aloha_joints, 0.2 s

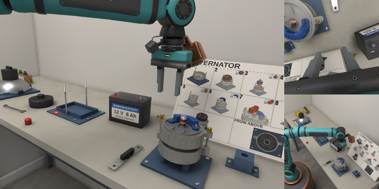R joints 26 5 85 2 86 -36, 661 -283 179, 5 1 -100, -17 99 0, 47. Base. Camera 214 -583 318, 71 65 -29, 69 -72 5
[0.452, 0.095, 1.489, 0.032, 1.509, -0.620, 0.43, 0.000, 0.000, 0.000]

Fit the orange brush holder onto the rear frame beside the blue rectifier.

[0.353, 0.086, 1.517, 0.045, 1.455, -0.497, 0.36, 0.000, 0.000, 0.000]
